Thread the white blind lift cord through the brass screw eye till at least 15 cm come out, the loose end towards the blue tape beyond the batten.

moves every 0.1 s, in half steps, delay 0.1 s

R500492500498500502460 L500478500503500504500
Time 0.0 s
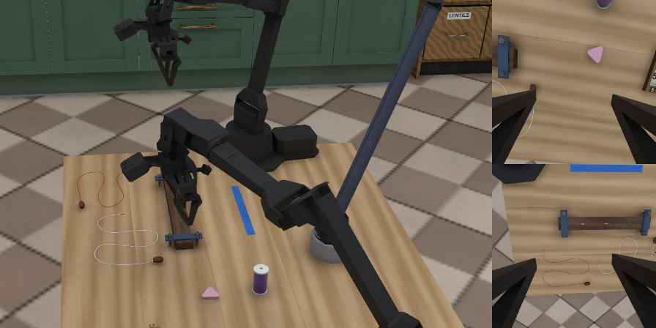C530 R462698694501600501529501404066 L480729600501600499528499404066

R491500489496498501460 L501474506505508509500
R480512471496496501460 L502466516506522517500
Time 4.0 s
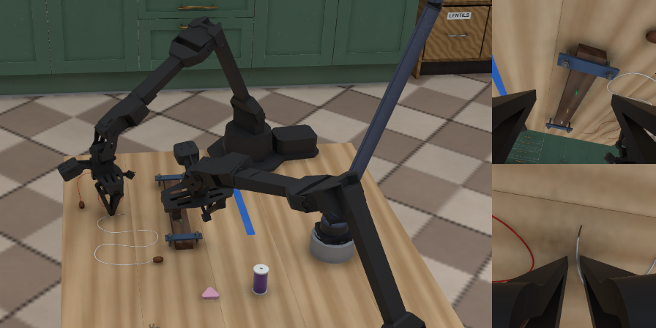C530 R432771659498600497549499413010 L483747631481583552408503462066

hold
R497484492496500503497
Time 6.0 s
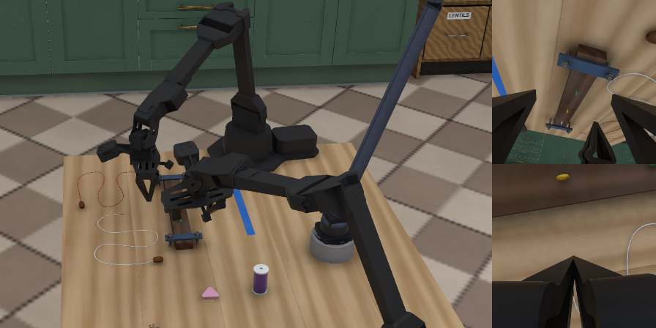C530 R454762662496600499520500402000 L483747631481583552408503461066

R395482486518466504500
R381500486512462504500
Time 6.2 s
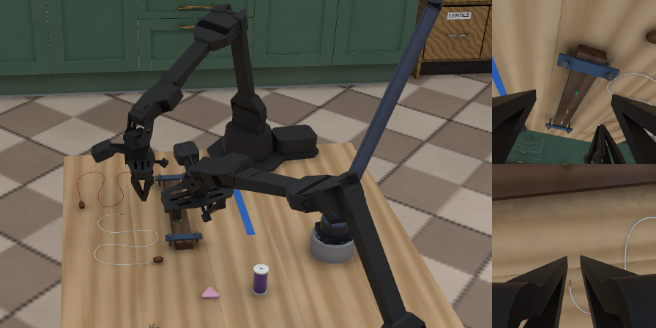C530 R449760661495600504528505404016 L483747631481583552408503461066

R393518484503462504500
R415528485497468504500
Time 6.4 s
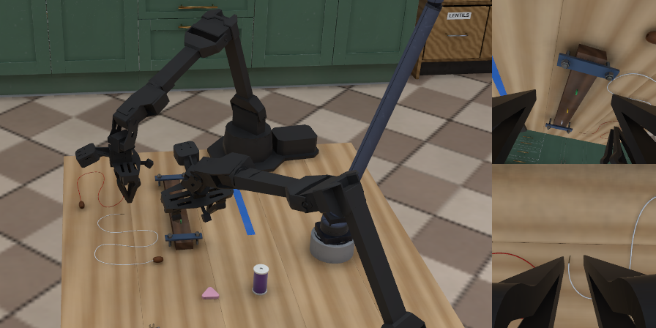C530 R440761660494600507539508408017 L483747631481583552408503461066

R447522487496478503500
R469508488
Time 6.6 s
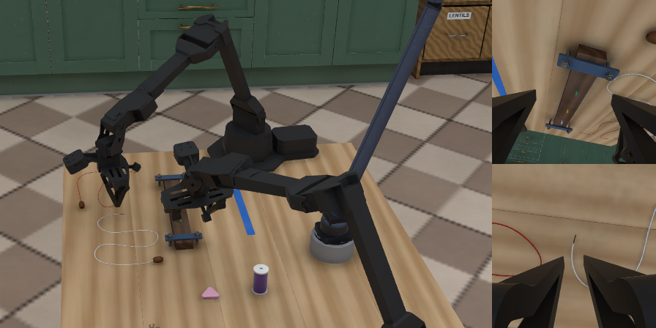C530 R434765660494600507547509412017 L483747631481583552408503461066

hold
hold
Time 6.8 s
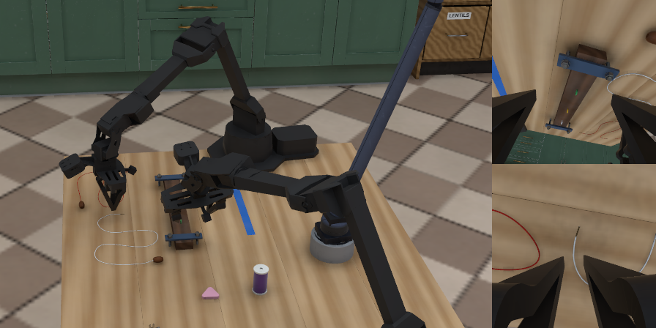C530 R432766659494600506550508414017 L483747631481583552408503461066

R491502495497504504500
R492514499497508504500
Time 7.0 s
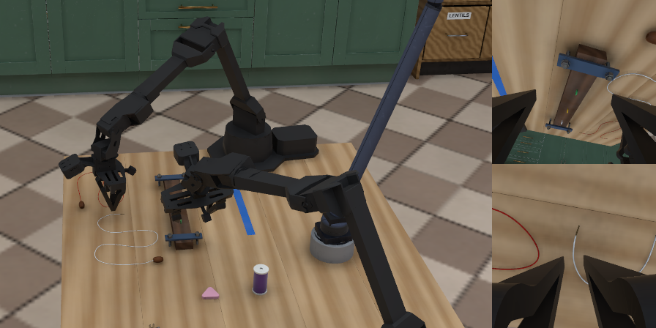C530 R432766659494600506550508414017 L483747631481583552408503461066

R492518501497512504500
R494518503500510502500
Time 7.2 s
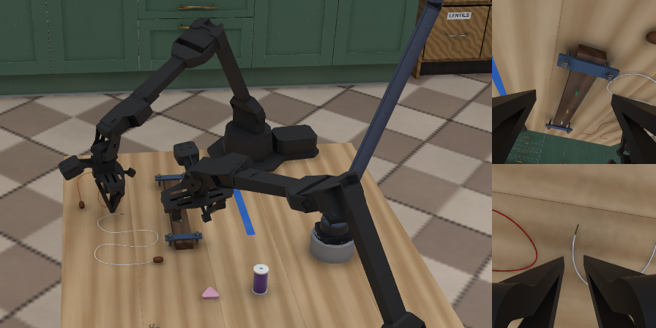C530 R432768659493600506548508413017 L483748631481583552408503461066

R494514503500508502500
R494510501
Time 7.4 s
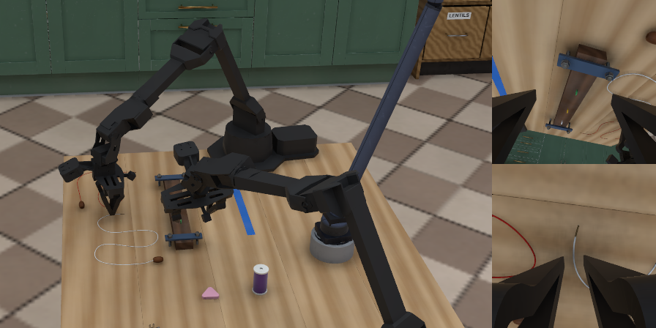C530 R432770659493600506545508411017 L483748631481583552408503461066

R496506499
hold
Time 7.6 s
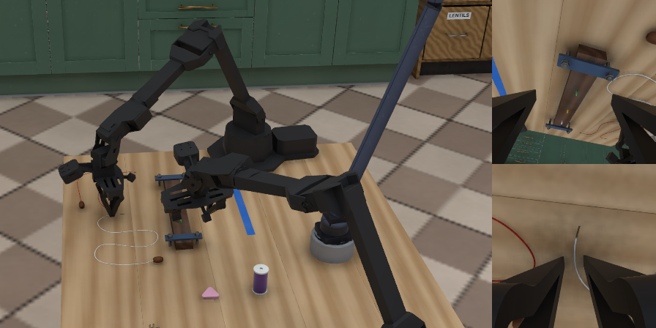C530 R432771659493600506545509411017 L483748631481583552408503461066

hold
R496494497498502502500
R497488494496500501497
R497486494
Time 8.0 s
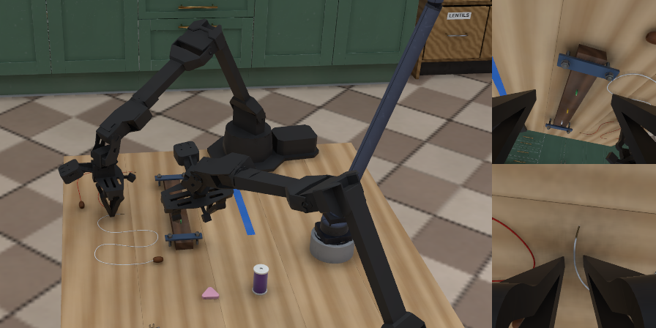C530 R432771659493600506545509411017 L483748631481583552408503461066

R497486496496500501497
hold
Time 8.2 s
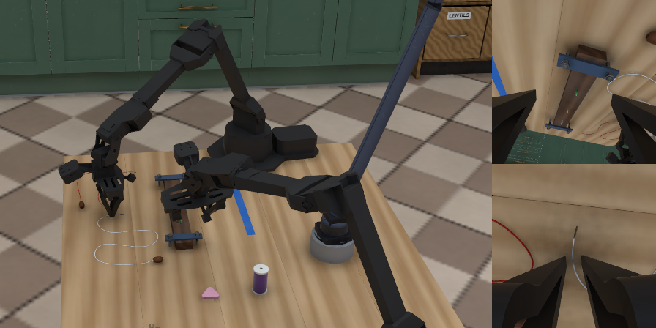C530 R432771659494600506544508411014 L483748631481583552408503461066

R496486497497500504497
hold
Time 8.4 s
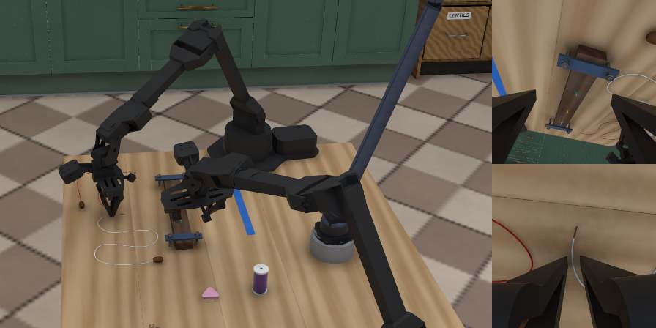C530 R432771659494600506544508411011 L483748631481583552408503461066

R497486494497500504497
hold
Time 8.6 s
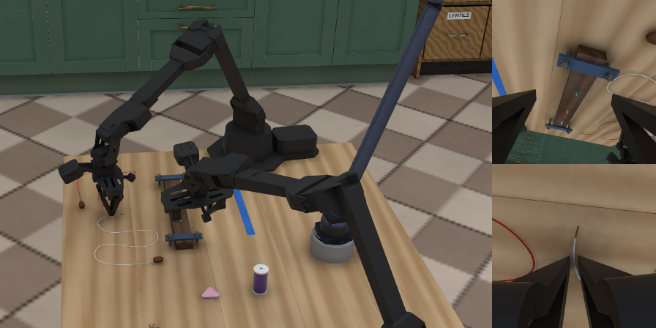C530 R432771659494600506544508411007 L483748631481583552408503461066

hold
hold
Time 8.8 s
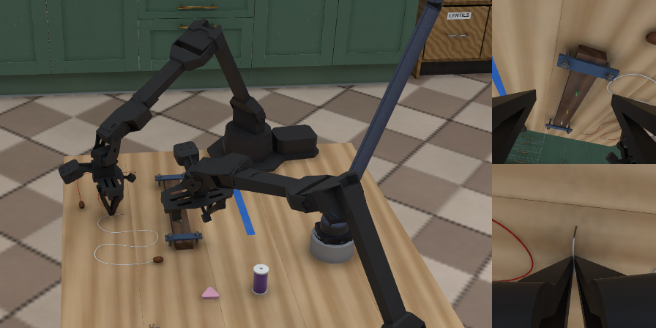C530 R432771659494600506544508411001 L483748631481583552408503461066

hold
R501454492496502503500
R512428489495506505500
R538412491495514505500
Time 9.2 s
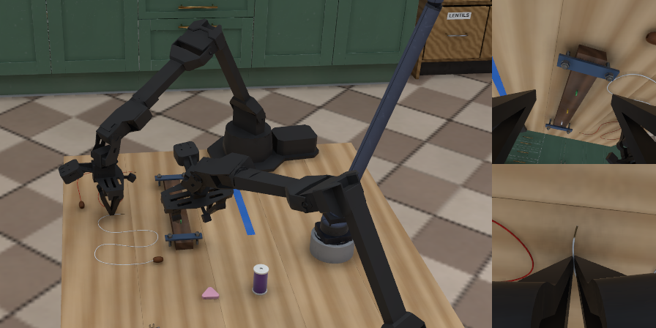C530 R432770659494600506544508411001 L483748631481583552408503461066

R566412491493522505500
R589434498494526503500
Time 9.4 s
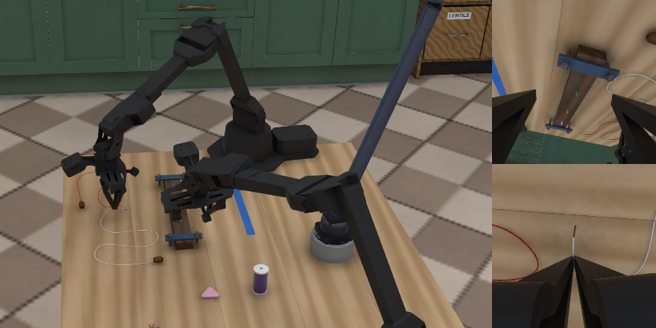C530 R435765659494600506539508408001 L483748631481583552408503461066

R597458501494528501500
R584474503494526503500
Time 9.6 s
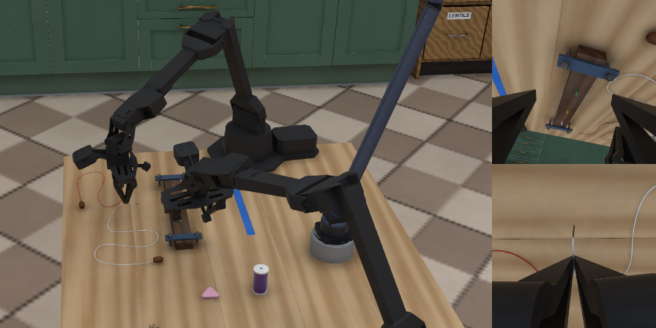C530 R442762659495600506532508405001 L483748631481583552408503461066

R564484503494524503500
R538486501
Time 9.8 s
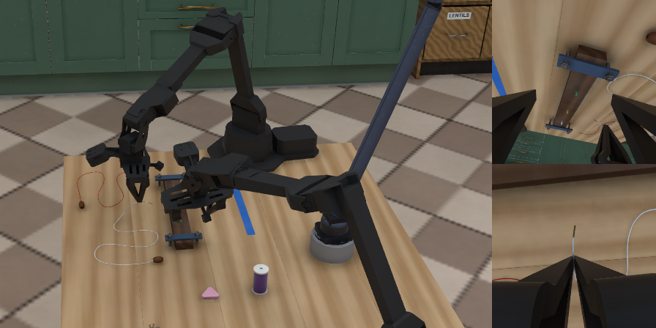C530 R450761660495600507524508403001 L483748631481583552408503461066

hold
hold
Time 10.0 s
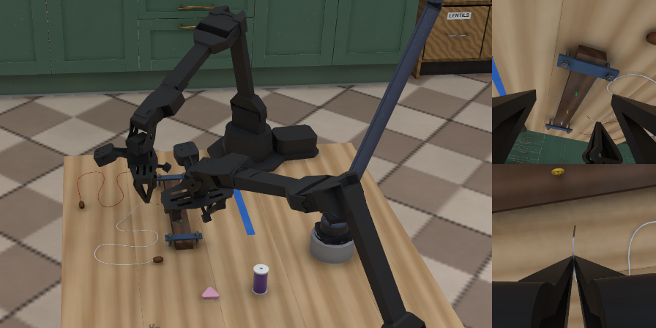C530 R453762661496600507520508402001 L483748631481583552408503461066

hold
hold
hold
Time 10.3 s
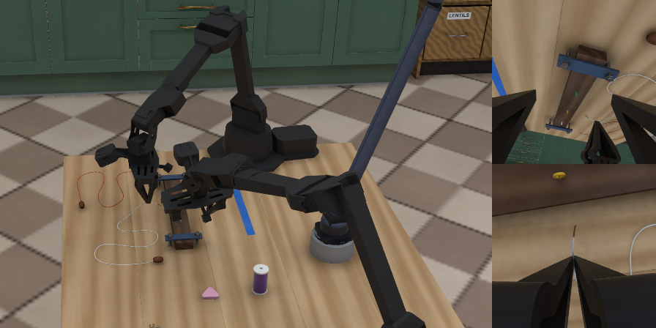C530 R453762661496600507520508402001 L483748631481583552408503461066

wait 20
R501486494499500494500
R503494494502496484500
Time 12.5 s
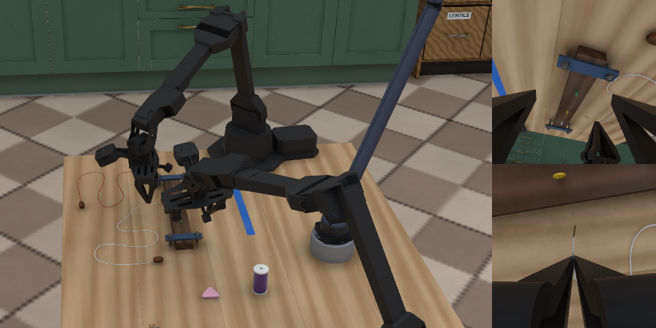C530 R453762661496600507520508402001 L483748631481583552408503461066

R507498495506494473500
R508504497507494467500
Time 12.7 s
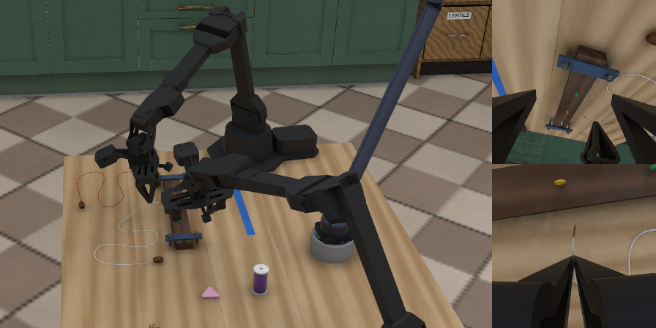C530 R454762661501600508522508403001 L483748631481583552408503461066

R512500500505496464500
R516496498505494466500
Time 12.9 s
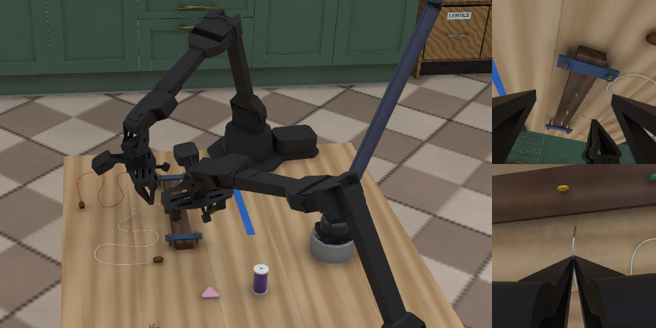C530 R455763661510599512525509404001 L483748631481583552408503461066

R516494498504496470500
R516492498503496476500
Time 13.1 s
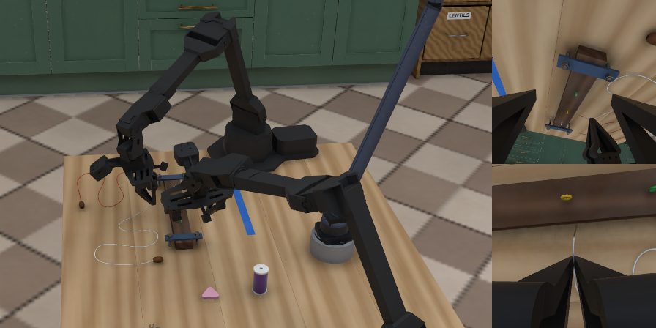C530 R457764662520597514527508404001 L483748631481583552408503461066

R515486496
R511480495497500496500
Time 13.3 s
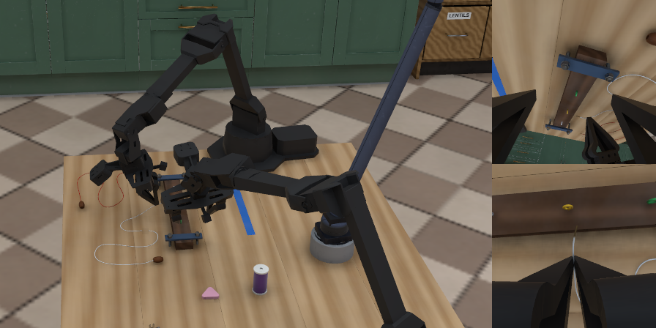C530 R459764662526595516529508405001 L483748631481583552408503461066

R505480493
R503480492
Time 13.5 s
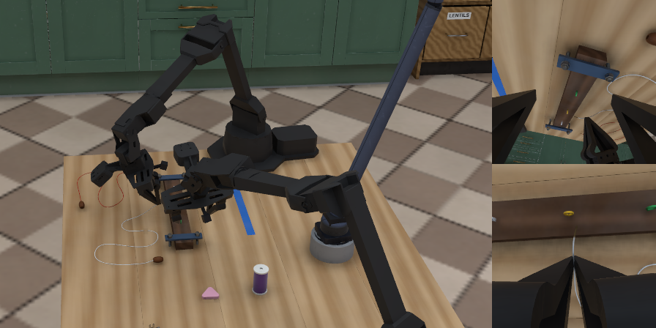C530 R460764662528595516529508405001 L483748631481583552408503461066

hold
R501480494
hold
R502486502496502503500
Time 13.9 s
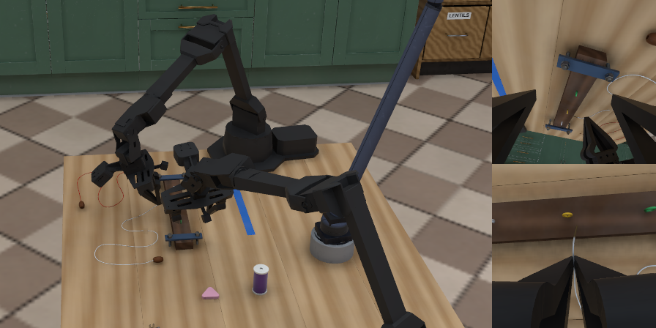C530 R460764662528595516529508405001 L483748631481583552408503461066

R503494508
R505496511496504503500
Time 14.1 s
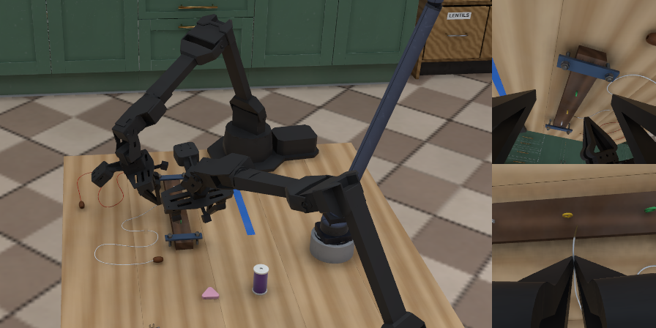C530 R460764662528594516529508405001 L483748631481583552408503461066

R503494510
R499490506
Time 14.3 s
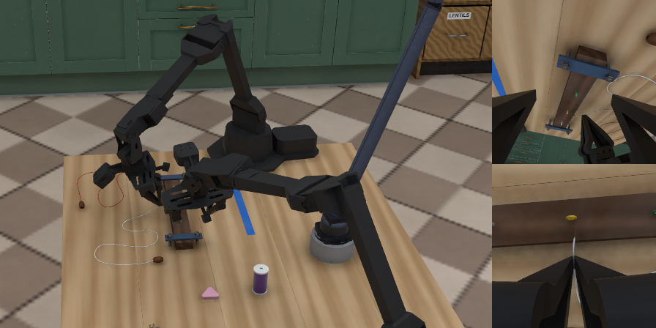C530 R461766664529594517529508405001 L483748631481583552408503461066

hold
hold
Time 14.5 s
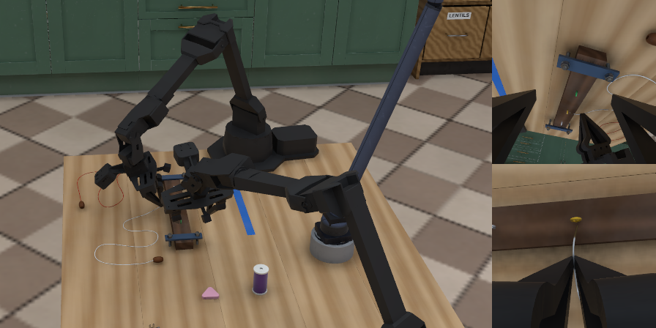C530 R462767665529594517528508404001 L483748631481583552408503461066

hold
R499478494495500505500
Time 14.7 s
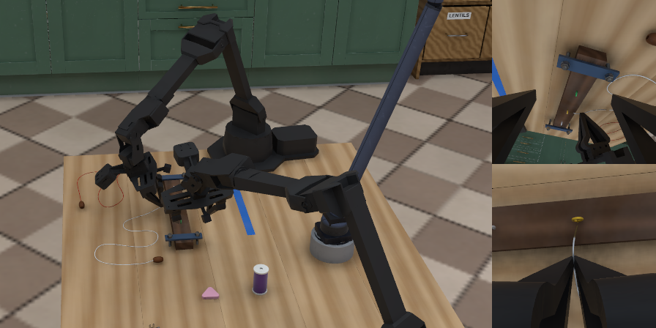C530 R462767665529594517528508404001 L483748631481583552408503461066

R503476492
R509476493493498505500
R511478493493496505500
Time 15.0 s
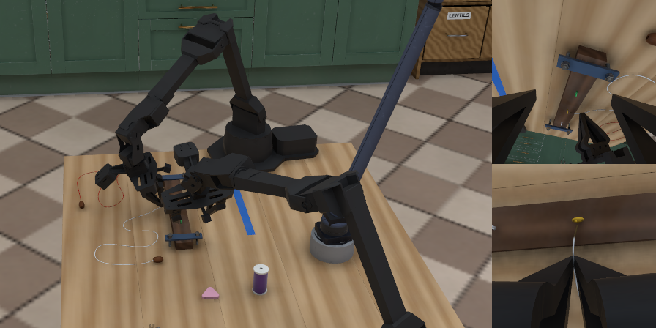C530 R462767665529594517528509404001 L483748631481583552408503461066

hold
hold
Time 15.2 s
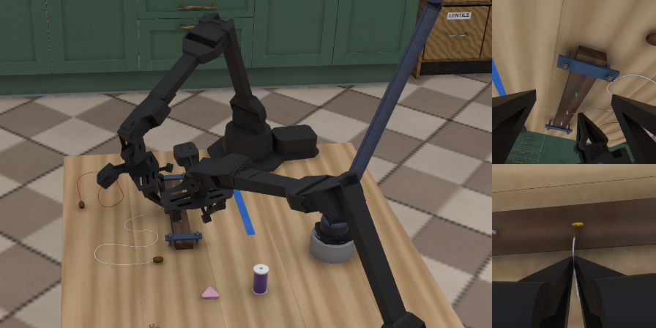C530 R463767665528594517528508404001 L483748631481583552408503461066

hold
hold
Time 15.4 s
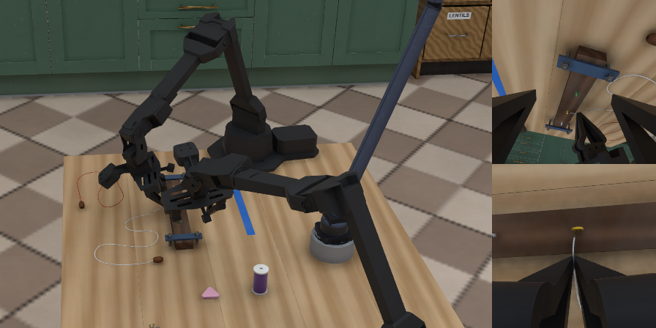C530 R463767665528595517529508405001 L483748631481583552408503461066

R505478491496498503500
R512476489496496503500
R520476489495494505500
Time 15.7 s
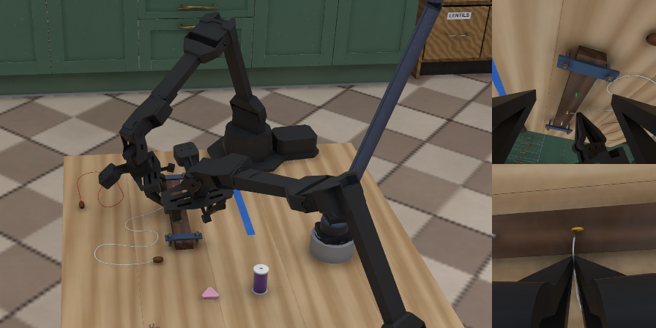C530 R464767665528595517529508405001 L483748631481583552408503461066

R521476491493494505500
R521478493493494505500
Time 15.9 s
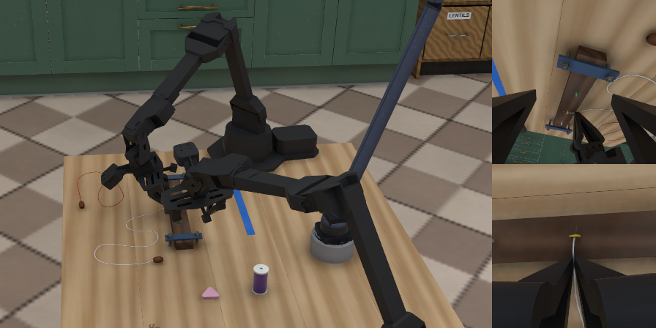C530 R465766665528595517531508405001 L483748631481583552408503461066

R517480496
R515482496496496503500
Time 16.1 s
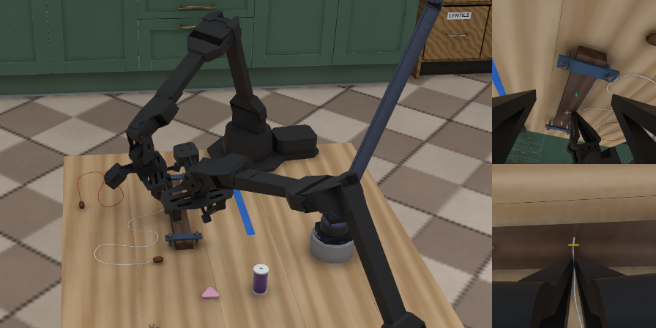C530 R467766665527595517532508406001 L483748631481583552408503461066

hold
hold
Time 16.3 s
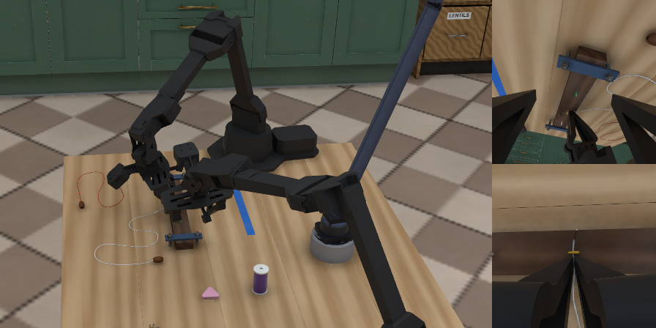C530 R468766665527595517533508406001 L483748631481583552408503461066

hold
hold
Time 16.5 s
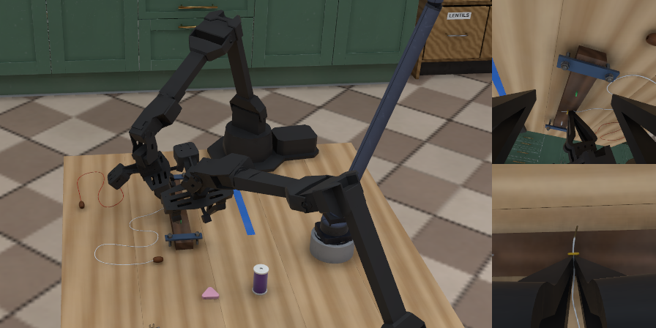C530 R468766665527595518533508406001 L483748631481583552408503461066

R501482494496498503522
hold
hold
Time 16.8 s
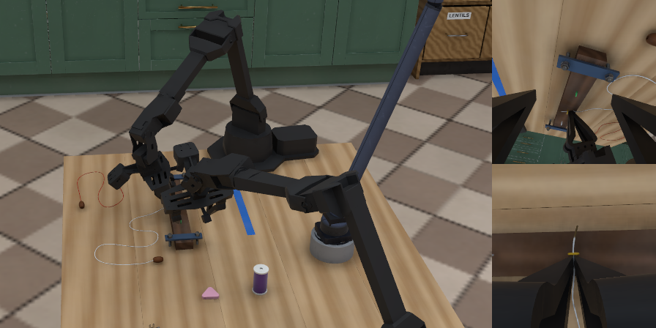C530 R468766665527595518533508406003 L483748631481583552408503461066

hold
hold
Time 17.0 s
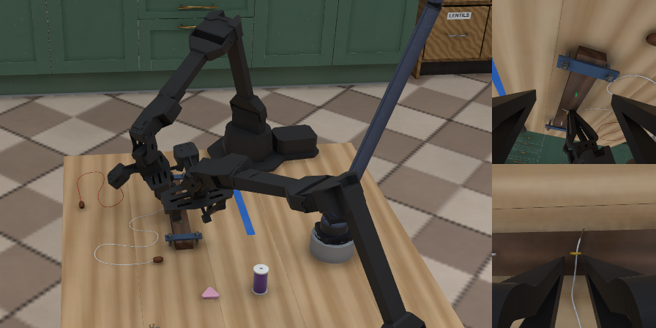C530 R468766665526595518533509406020 L483748631481583552408503461066

hold
R499478494493502507500
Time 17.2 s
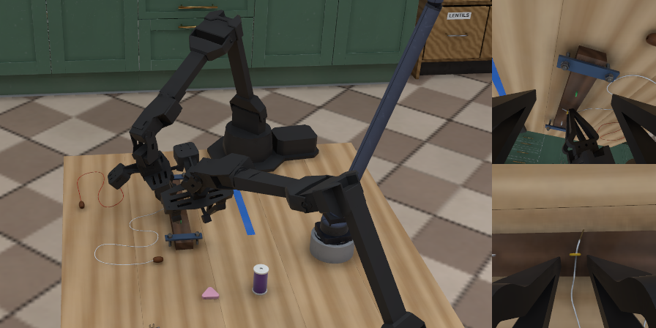C530 R469766665526595518534509406023 L483748631481583552408503461066

R497470496492508515500
R500464498491510525500
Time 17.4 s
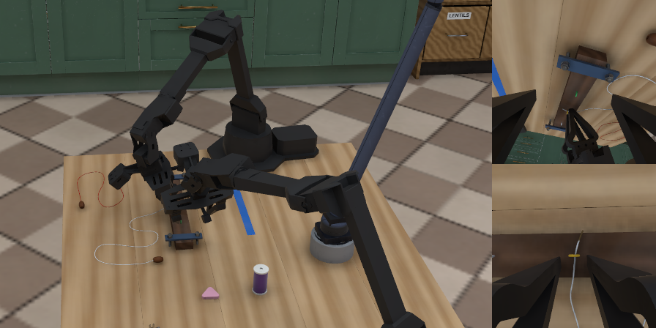C530 R469766665526595518534508406023 L483748631481583552408503461066

R508460497488506533500
R516466498485500536500
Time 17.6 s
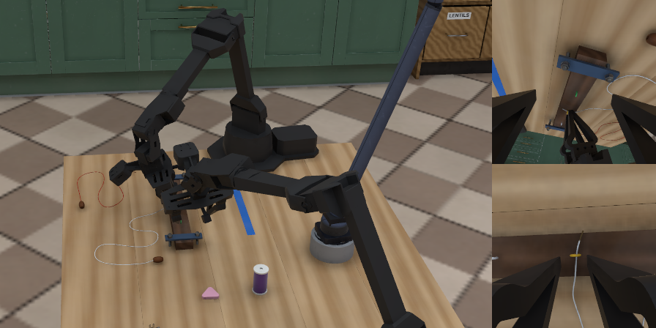C530 R469765665522596516530509405023 L483748631481583552408503461066

R523480497485498538500
R519492496485498536500
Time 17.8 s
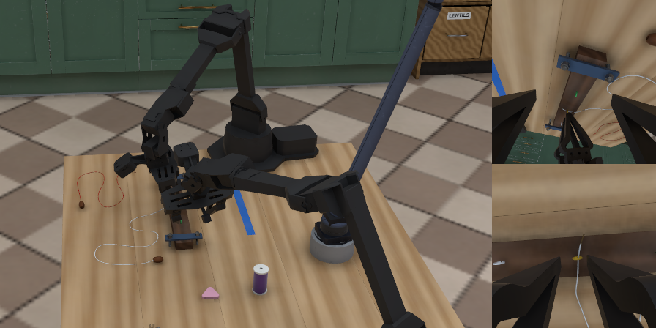C530 R470763666514598514528509404023 L483748631481583552408503461066

R511500495485498534500
R504508497488498527500
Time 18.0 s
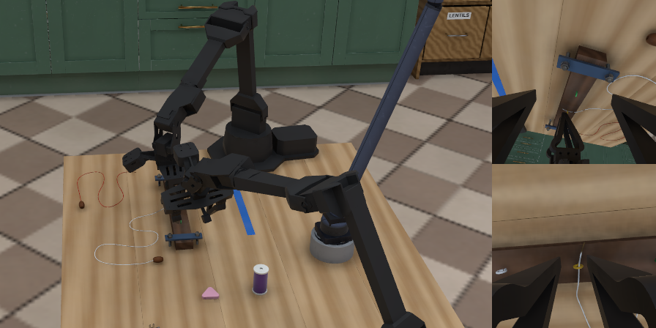C530 R472763666504599511527509404023 L483748631481583552408503461066

R500516498494498515500
R500516500499498508500
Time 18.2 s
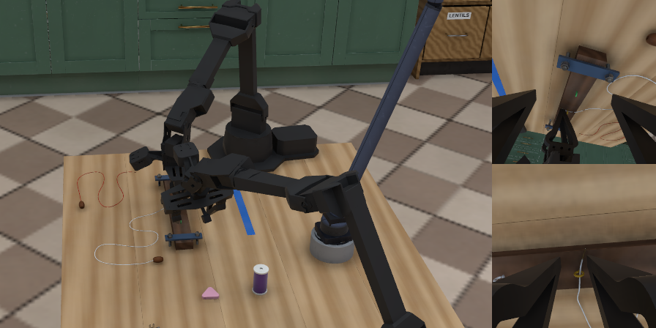C530 R473765666497600508526509404023 L483748631481583552408503461066

hold
hold
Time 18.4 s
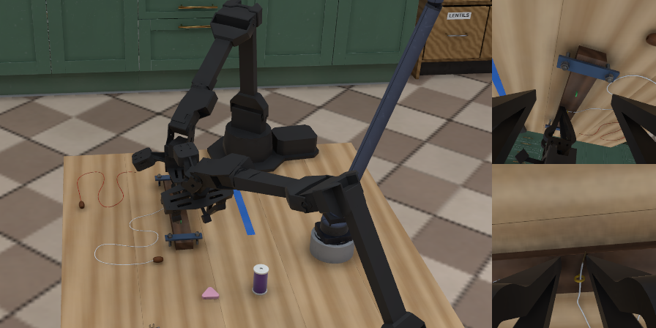C530 R473766666494600508527509404022 L483748631481583552408503461066

R495502495500500500500
R493498489498500498500
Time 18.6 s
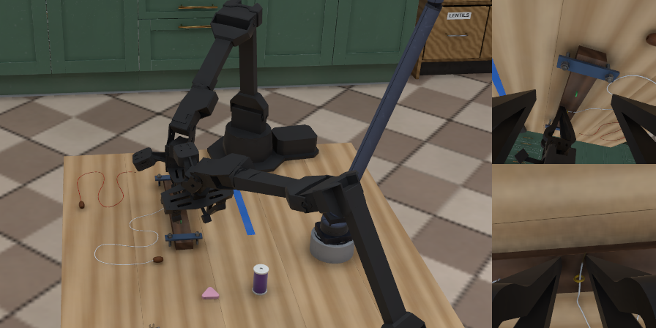C530 R473766666494599508527509404022 L483748631481583552408503461066

R488498482
R487502478496500499500
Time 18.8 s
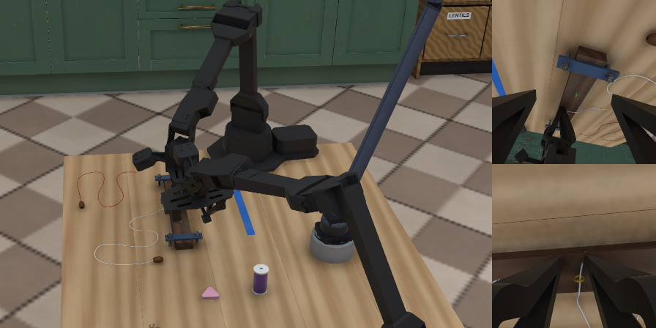C530 R473766666494599508527509404022 L483748631481583552408503461066

R485502478
hold
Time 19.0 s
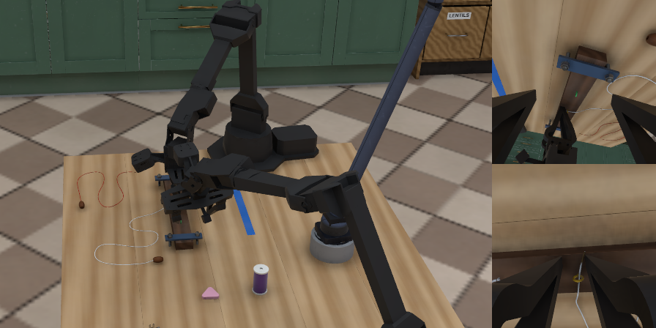C530 R473766665495599509528510404020 L483748631481583552408503461066

hold
hold
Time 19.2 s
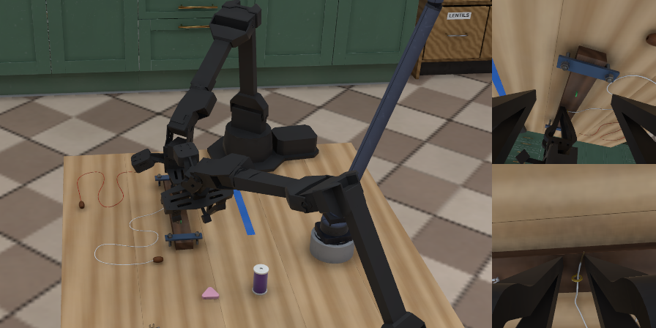C530 R473766665495599509528510405019 L483748631481583552408503461066

R489502488496504503500
R491500491
R487502488
R484502482493504505500
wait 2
R486500486
R489498488
